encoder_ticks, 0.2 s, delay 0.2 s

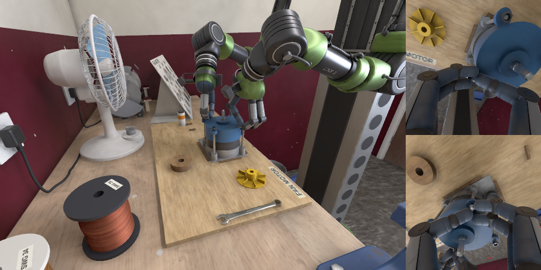R joints -24 14 94 26 -75 142, 543 42 108, 2 3 -100, -45 -89 -3, 0, tips 0 -9 128, 12 10 131, -12 4 129. L joints 0 -1 112 44 -95 115, 471 134 107, 2 -10 -99, 25 -96 10, 0, tips 0 10 128, 12 -1 129, -12 -9 131. Torso joints 749. Base. Camera 722 562 322, -27 -86 -44, -95 32 -3
1771,2212,3119,2341,1194,3662,0,0,-9,128,12,10,131,-12,4,129,2052,2038,3323,2550,968,3356,0,0,10,128,12,-1,129,-12,-9,131,749,0,0,2048

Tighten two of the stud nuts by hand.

1817,2325,2949,2550,871,3141,1,0,-11,130,12,6,130,-12,4,131,1948,1927,3430,2183,1298,3922,2,0,13,129,12,-4,130,-12,-5,130,748,0,0,2048
